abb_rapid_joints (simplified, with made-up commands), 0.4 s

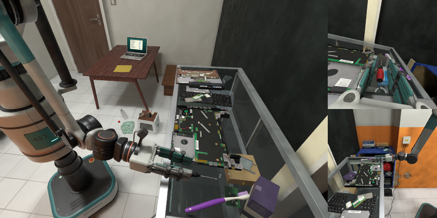R joints -21 57 164 66 21 112, 744 356 1033, 76 64 -15, 64 -77 0, 36. Torso joints 206. Camera 910 151 1462, -62 48 -63, 61 79 0
MoveAbsJ [-20.5,56.7,163.8,66.1,21.1,112.2], v10, fine, tool0;
g_MoveTo 36.2;
Set_torso [206.1];

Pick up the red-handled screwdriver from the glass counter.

MoveAbsJ [-20.5,58.3,164.8,64.8,21.4,113.5], v40, fine, tool0;
g_MoveTo 0.2;
